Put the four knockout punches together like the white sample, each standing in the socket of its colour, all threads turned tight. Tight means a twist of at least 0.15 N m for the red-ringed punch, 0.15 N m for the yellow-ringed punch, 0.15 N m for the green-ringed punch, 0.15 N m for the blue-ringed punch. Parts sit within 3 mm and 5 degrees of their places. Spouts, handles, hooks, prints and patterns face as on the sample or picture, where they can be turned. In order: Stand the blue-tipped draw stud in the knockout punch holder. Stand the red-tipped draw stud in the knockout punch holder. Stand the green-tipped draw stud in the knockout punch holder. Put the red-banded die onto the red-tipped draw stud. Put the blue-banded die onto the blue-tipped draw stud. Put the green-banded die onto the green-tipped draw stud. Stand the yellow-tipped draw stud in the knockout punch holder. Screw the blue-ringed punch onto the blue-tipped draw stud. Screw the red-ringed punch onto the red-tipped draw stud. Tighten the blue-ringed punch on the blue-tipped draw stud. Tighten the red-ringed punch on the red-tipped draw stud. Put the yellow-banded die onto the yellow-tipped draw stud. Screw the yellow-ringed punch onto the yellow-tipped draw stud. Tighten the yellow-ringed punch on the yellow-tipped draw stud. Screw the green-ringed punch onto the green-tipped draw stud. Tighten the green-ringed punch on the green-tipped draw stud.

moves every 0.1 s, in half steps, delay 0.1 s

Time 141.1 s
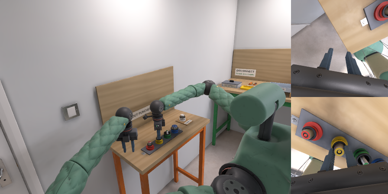C520 R509659486501600500516500599027e615600553 L465647438500600500600500499035e427611320

R503498500502610501500
R503498500500610500500e496478492
R503498500500610500500
R503498500500610500500e496476492
R504498501500610500500
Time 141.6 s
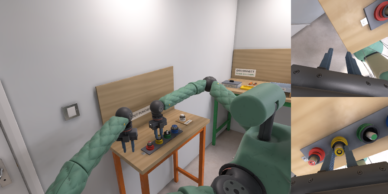C520 R509659485500600500591500541027e616592551 L465647438500600500600500499035e427611320

R504498501501610498500e496470489
R504498501501610498500
R504498501501610498500
R506498499500612500500e495468486
R506498499500608500500
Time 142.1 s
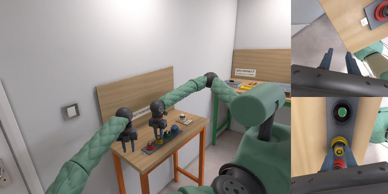C520 R509659486500600500581500441027e617584548 L465647438500600500600500499035e427611320

R506498499500608497500
R506498499500608497500e490468483
R506498499500608497500
R507498498501612498500e491462478
R507498498500610500500
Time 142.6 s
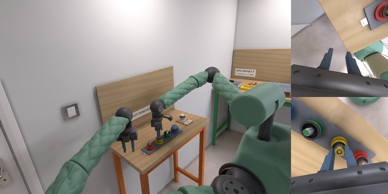C520 R509659486500600500490500401027e617573544 L465647438500600500600500499035e427611320

R506498499498610499500e488462476
R506498499498608499500
R504498498501610498500
R504498498500612497500e482456464
R504498498498610499500
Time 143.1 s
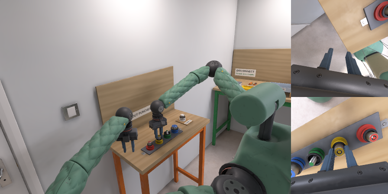C520 R509659486499600500409499458027e617560536 L465647438500600500600500499035e427611320

R504498498500606500500
R504498498501594498500
R504498498500568497500
R504498498498530499500
hold
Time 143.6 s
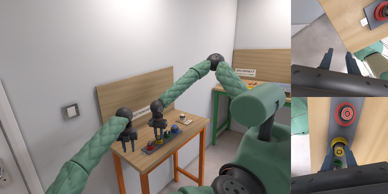C520 R509659486500600500411499545027e616548527 L465647438500600500600500499035e427611320

R506498499500500500500
hold
hold
R504498498501498498510
hold
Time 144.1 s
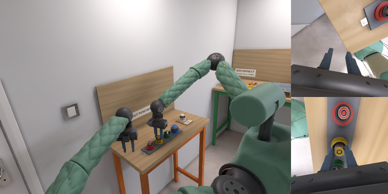C520 R509659486499600500412499548027e616548526 L465647438500600500600500499035e427611320

hold
R503496500498500499500
R503496500498480499500
R503498500500446500500e492532524
R503498500500416500500
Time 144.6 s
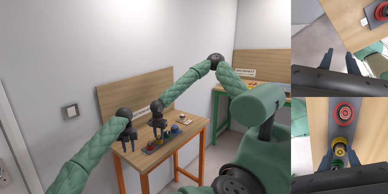C520 R509659486500600500409500542037e616549527 L465647438500600500600500499035e427611320

R503496500500400500500
R503498500499392502500e496560542
R503498500499392502500
R503498500500390500500
R503500500500390500500e492556531
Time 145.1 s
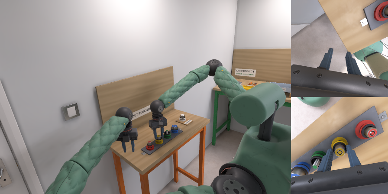C520 R509659486500600500412500453037e617561537 L465647438500600500600500499035e427611320

R503498500500390500500
R503498500500390500500
R503498500499390502500e493548522
R502498501499390502500
R503496500500390500500
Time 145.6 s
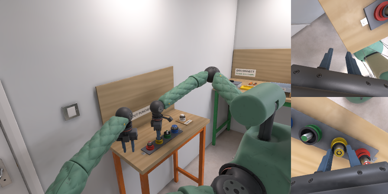C520 R509659486500600500496500400037e617574544 L465647438500600500600500499035e427611320

R503498500500390500500e490546517
R503498500500390500500
R503496500500392500500e491542516
R503498500500388500500
R503498500499390502500e492538511
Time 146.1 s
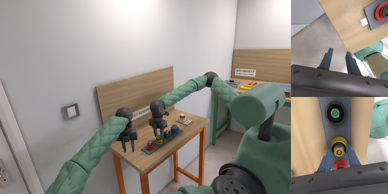C520 R509659486501600500584500446037e617584549 L465647438500600500600500499035e427611320

R503500500500390500500
R503496500500392500500
R503498500500388500500e490540510
R503498500500388500500
R503498500500390500500e490534507
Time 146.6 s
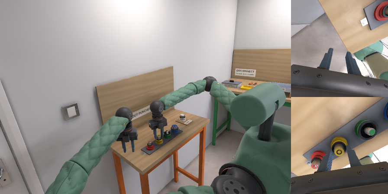C520 R509659486500600500589500546037e616593552 L465647438500600500600500499035e427611320

R503498500500392500500
R503498500500396500500e491530506
R503498500500406500500
R503496500500432500500
R503496500500466500500
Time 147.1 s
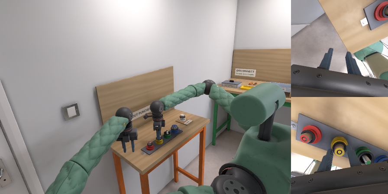C520 R509659486500600500510500599037e616601553 L465647438500600500600500499035e427611320

hold
hold
R503498500500502500463
hold
hold
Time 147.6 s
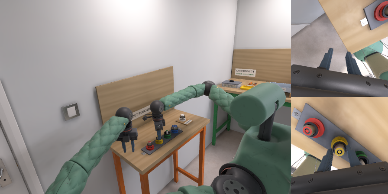C520 R509659486500600500496500600031e615602554 L465647438500600500600500499035e427611320

hold
R503498500500504500500
R503498500500530500500e494498498
R503498500500558500500
R503498500500584500500e496484495
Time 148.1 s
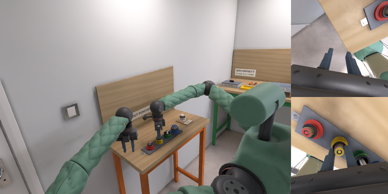C520 R509659486500600500506500600027e615601553 L465647438500600500600500499035e427611320

R503498500500602500500
R503498500502608501500e496476492
R503498500502612501500
R503498500500612500500e496478492
R503498500500612500500
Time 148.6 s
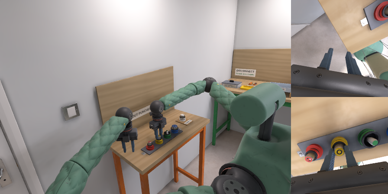C520 R509659486500600500583500556027e616594552 L465647438500600500600500499035e427611320

R504498501500608500500e493476490
R504498501500608500500
R504498501501612498500e496470489
R506498499501610498500
R506498499501610498500e492470487
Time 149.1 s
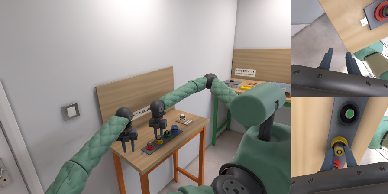C520 R509659486500600500590500456027e617586549 L465647438500600500600500499035e427611320

R506498499500610500500
R506498499498610499500e494470485
R506498499498612499500
R506498499500610497500e490466480
R506498499501610498500
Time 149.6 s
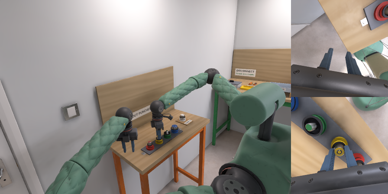C520 R509659486499600499506499400027e618576545 L465647438500600500600500499035e427611320

R506498499501610498500e488462479
R506498499498612499500
R504498498498608499500e488460473
R505498496501610498500
R505498496501608498500
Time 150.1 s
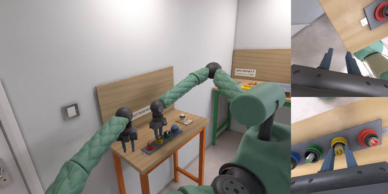C520 R509660486499600499417499445027e617563538 L465647438500600500600500499035e427611320

R504498498498608499500
R504498498498594499500e483464470
R504498501500576500500
R504498501501556498500
R504496501500538500500
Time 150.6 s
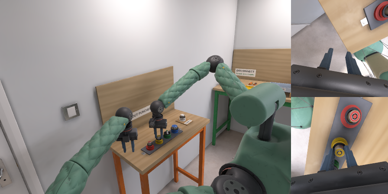C520 R509660485499600500405499530027e616551530 L465647438500600500600500499035e427611320

R506496499500522500500
hold
hold
R506496499500486500500
R506496499500472500500
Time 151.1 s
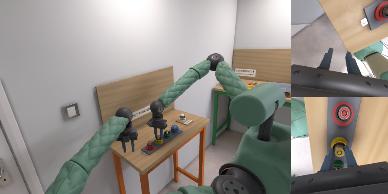C520 R509660486499600500412499547027e616549527 L465647438500600500600500499035e427611320

R506496499498476499500
R503496500500486497513
hold
hold
R503498500
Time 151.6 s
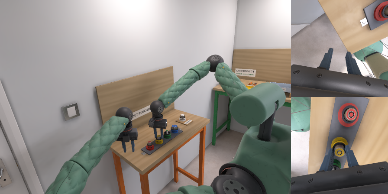C520 R509660486500600500406500533040e616551529 L465647438500600500600500499035e427611320

R503498500500496500500
R503494500499478502500
R503488500499456502500
R502478501497430500500e500538527
R499468502497410500510e499546532
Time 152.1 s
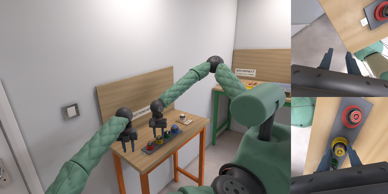C520 R509659486500600500401500517040e617554532 L465647438500600500600500499035e427611320

R489468504496402499500e490552533
R478470506496400499500e477552528
R468478509497396498500e465556523
R466488512498400499500e458556519
R465494513498400499500e454554515
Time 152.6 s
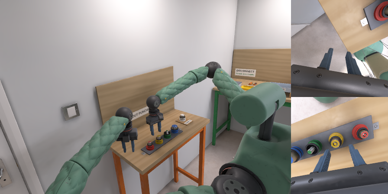C520 R504651487503600497427500432050e615565539 L465647438500600500600500499035e427611320

R464494515498398499500e450552513
R462498514500398497500e448550509
R462500514500398497500e449548504
R464502515500400497500e452544501
R462502517501402498500e456538499
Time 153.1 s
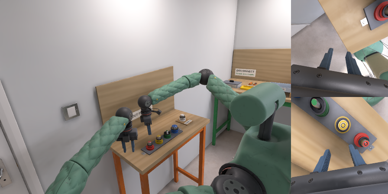C520 R493651491507600501515500401050e604577541 L465647438500600500600500499035e427611320

R462502517503398500500
R462502514504398498500
R461502515504398498500
R458502516503398500500e462536497
R459504514503400500500e470532497
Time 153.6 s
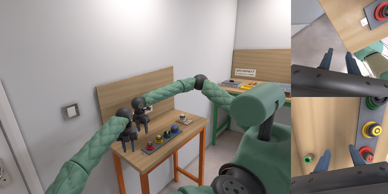C520 R482652496505599509589500455050e595586541 L465647438500600500600500499035e427611320

R460502513503400500500e471532498
R459502514504398501500e474536501
R459504514503402502500e476540502
R459504514503418502500e476536499
R460504513502444501500
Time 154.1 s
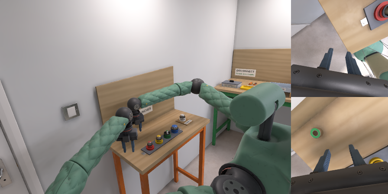C520 R470654500494599512589500546050e590593542 L465647438500600500600500499035e427611320

R462504511502470501500
R462506511
R462504514
R465504513
R466506512
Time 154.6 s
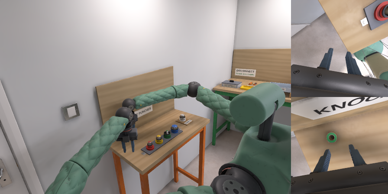C520 R458656503491599511573499568050e583597539 L465647438500600500600500499035e427611320

R469506512
R477508508
R489506504
R499502502
hold
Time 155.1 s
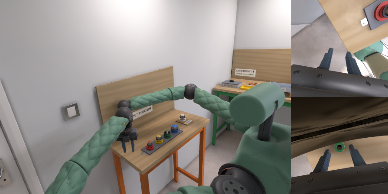C520 R451659506491599511573499568050e577600537 L465647438500600500600500499035e427611320

hold
R502508501
R500520503
R503530502
R504532501
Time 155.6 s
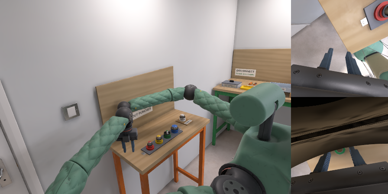C520 R450662506491599511573500568050e577601537 L465647438500600500600500499035e427611320

R503526500
R503516500
R503506500
hold
R503496500500500500460
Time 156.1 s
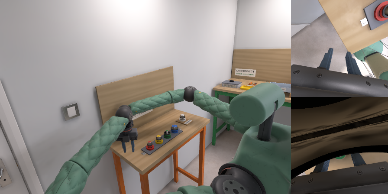C520 R450668506491599511573499568050e577605537 L465647438500600500600500499035e427611320

R503496500500500500460
R503496500500500500460
R503496500499500502490
R503496500499498502490
R508488499500494500490
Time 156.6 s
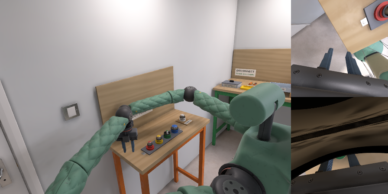C520 R450668506490599510573500568034e577605538 L465647438500600500600500499035e427611320

R517480498500490500500
R540472497500486500500e522490511
R564468495500482500500
R583466493500478500500
R595468494500476500500
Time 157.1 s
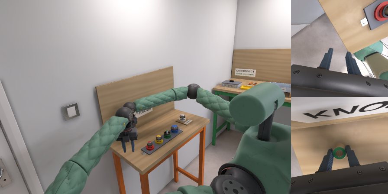C520 R460663505489599509564500577034e584602541 L465647438500600500600500499035e427611320

R598470493498478499500
R597470491498478499500
R600470490498478499500
R602472492500478500500e575498524
R599474492501478498500e574498521
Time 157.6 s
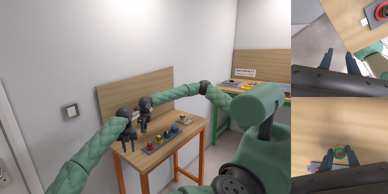C520 R486655504487599506546500589034e607599550 L465647438500600500600500499035e427611320

R600472493500478497500e580498520
R598474494498478499500e577506518
R599476492500478500500e581506516
R597482491500478500500e579508512
R589486492498478499500e574512511
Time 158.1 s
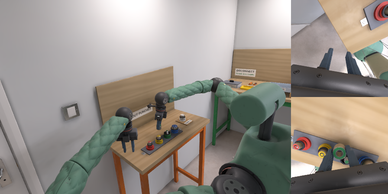C520 R513650501486599504527500596034e631598556 L465647438500600500600500499035e427611320

R564498495498482499500
R534510498500488497500
R513510500501494498500
R504502498500498500500
hold
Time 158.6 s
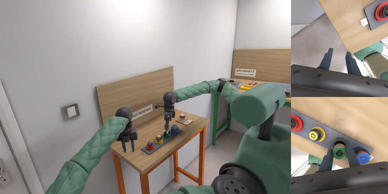C520 R524651501486599503515499599034e643600557 L465647438500600500600500499035e427611320

hold
R504502501
R504510501
R503518500
R503522500
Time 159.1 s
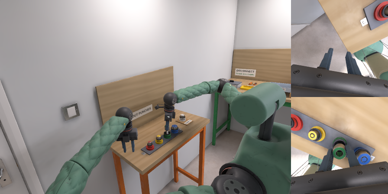C520 R524653500486599502515500599034e644601558 L465647438500600500600500499035e427611320

R503524500
R503522500
R503516500
R503510500
R503504500
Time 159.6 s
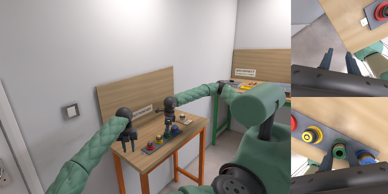C520 R524659501486599502515500599034e643604558 L465647438500600500600500499035e427611320

hold
hold
R503500500500500500510
hold
hold
hold
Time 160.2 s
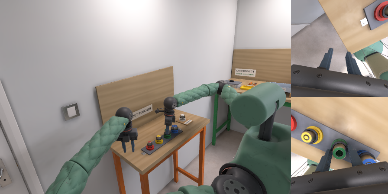C520 R524660501486599502515500599044e643605558 L465647438500600500600500499035e427611320

R503496500500500497500
R504492498498500489500
R503490500498500483500
R503488500496500482500e466488495
R506490499498498486500e474490495
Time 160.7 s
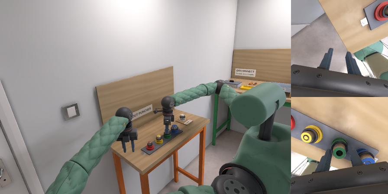C520 R524659500496600501515500599044e640603558 L465647438500600500600500499035e427611320

Re487496498
hold
hold
R502498501500500500460
R500498500500500500460
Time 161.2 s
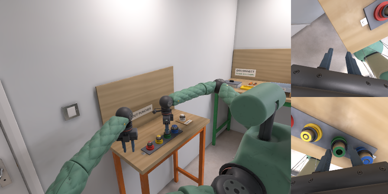C520 R525658501500600500514500599044e638601557 L465647438500600500600500499035e427611320

R501498498500500500462
hold
R503498500500514500500
R503498500500540500500
R503498500499568502500
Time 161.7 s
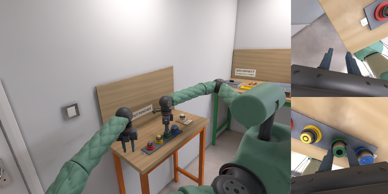C520 R525658500500600501522499598034e637601557 L465647438500600500600500499035e427611320

R503498500499592502500e498486496
R503498500500606500500
R503498500500610500500e495480494
R503498500500608500500
R504498501500610500500e496482495
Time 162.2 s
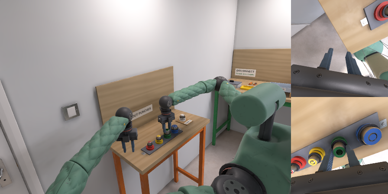C520 R525658500500600500591500542034e638596556 L465647438500600500600500499035e427611320

R503498502500610500500
R502498501500610500500e495478494
R503498500502612501500
R504498501503610500500e494474491
R503498502501612498500
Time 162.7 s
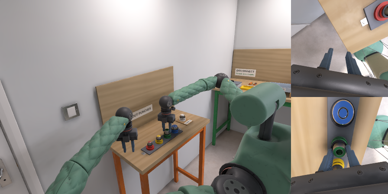C520 R525658500500600500582500443034e638589554 L465647438500600500600500499035e427611320

R503498502500612500500e493474490
R504498501502610501500
R504498501502612501500e492470487
R504498501501610498500
R504498501501612498500e488472486
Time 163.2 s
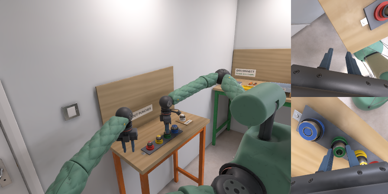C520 R525658500500600499491499400034e639581551 L465647438500600500600500499035e427611320

R504498501501610498500e489468484
R504498501501610498500
R504498501501610498500e486464482
R504498501501608498500
R504498501501612498500e484462478
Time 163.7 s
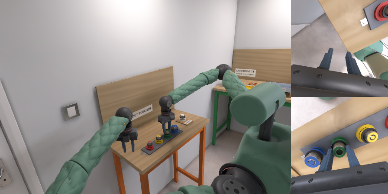C520 R524658500500600499409499458034e639571546 L465647438500600500600500499035e427611320

R504498501501610498500
R504498501501598498500
R504498501501580498500e483470480
R503498500501552498500
R503498500501522498500
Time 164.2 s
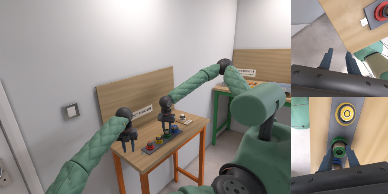C520 R525658500500600500410500544034e638561540 L465647438500600500600500499035e427611320

hold
hold
R504498501500500500510
hold
hold
